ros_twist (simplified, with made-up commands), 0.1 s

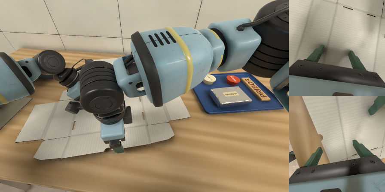R 441 26 847, 16 -2 -99, 99 -1 16, 98. L 619 99 818, 1 -51 -86, -100 -1 0, 79. Base. Head -10 45. Camera 225 -15 1204, 70 -12 -71, -17 -98 0

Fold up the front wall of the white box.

right_twist: {linear: {x: 0.012, y: 0.000, z: -0.013}, angular: {x: 0.07, y: -0.36, z: 0.00}}
right_gripper: {position: 0.098}
left_twist: {linear: {x: 0.000, y: 0.000, z: 0.000}, angular: {x: 0.00, y: 0.00, z: 0.00}}
left_gripper: {position: 0.080}
cmd_vel: {linear: {x: 0.000, y: 0.000}, angular: {z: 0.00}}
head: {pan: 0.00, tilt: 0.00}
